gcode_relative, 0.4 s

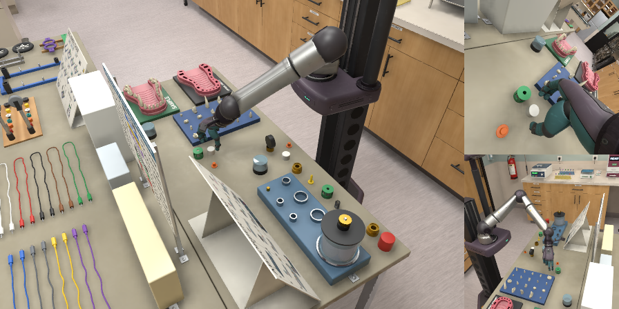R 552 78 49, 0 0 -100, 41 -91 -1, 60, tips 15 9 124, 24 84 125, 6 84 125, -10 40 66, -22 40 59. Base. Camera 792 1080 923, -23 -70 -67, -94 35 -5

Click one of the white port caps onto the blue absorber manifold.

G91 G1 X-0.1 Y-0.6 Z-21.6 A-0.5 B0.0 C0.0 S45.9
M100 (thumb) -0.1 7.5 0.0
M100 (index) -0.6 -7.1 0.2
M100 (middle) 0.5 -7.5 0.1
